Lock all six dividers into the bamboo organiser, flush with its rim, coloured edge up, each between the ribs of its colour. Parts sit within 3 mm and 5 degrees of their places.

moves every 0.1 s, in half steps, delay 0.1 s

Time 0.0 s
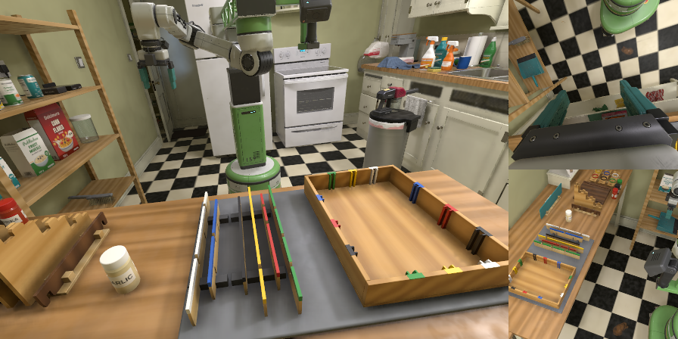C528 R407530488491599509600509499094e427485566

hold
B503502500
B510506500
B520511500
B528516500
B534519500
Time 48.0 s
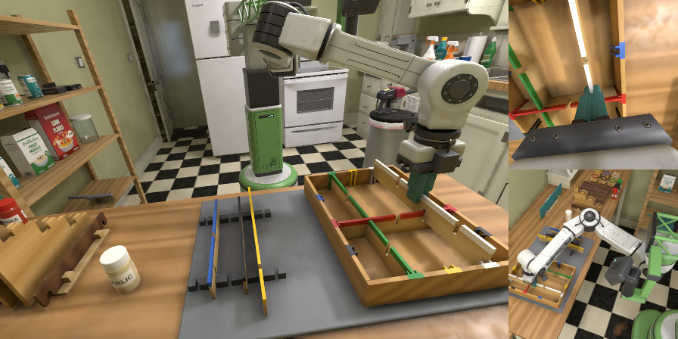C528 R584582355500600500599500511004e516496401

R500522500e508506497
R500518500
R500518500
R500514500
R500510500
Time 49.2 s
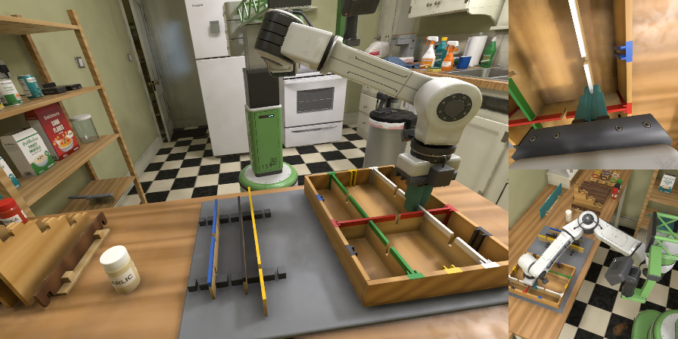C528 R584588355500600500599500511004e517499400

hold
hold
hold
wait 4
R500488500
R498476501501500502500
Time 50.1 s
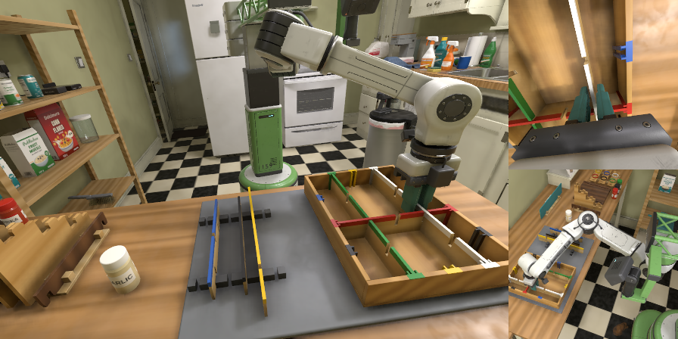C528 R584588355500600500599500511017e517498400

R498454501
R493440500
R473446500497500500500e473458514
R449466498492500499500
R418482493487500499500
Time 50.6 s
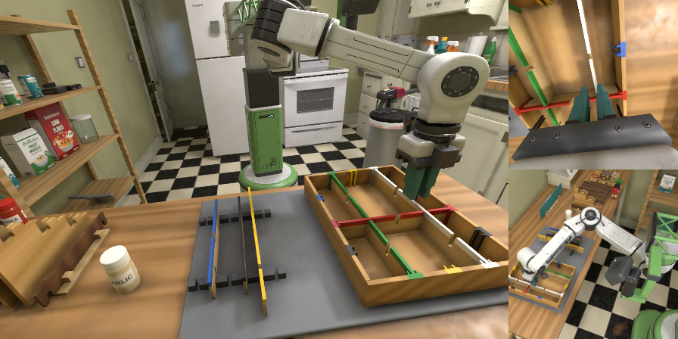C528 R580576355500600499599500511017e511490403

R395494492484500499500
R381500493482500499500e386500541
R375500492480500497500e385502549
R375498492480500497500e395494556
R375498492479500498500e401496562
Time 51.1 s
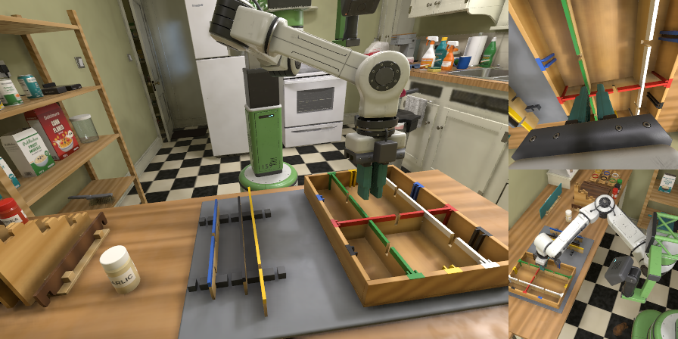C528 R551575352502599483599500511017e483488414

R374498493480500500500e398520567
R373500491482500499500
R374498490480500497500
R375498492479500498500e425514577
R374498493479502498500e435512577
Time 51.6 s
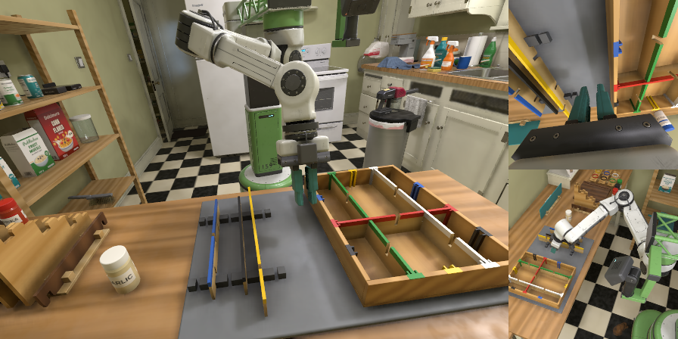C528 R517574349504594465599500511017e459492433

R375498492480500497500e440516578
R375502492482500499500e446520576
R378508492482500499500e455530567
R394512493482500499500e464532559
R415514495484500499500
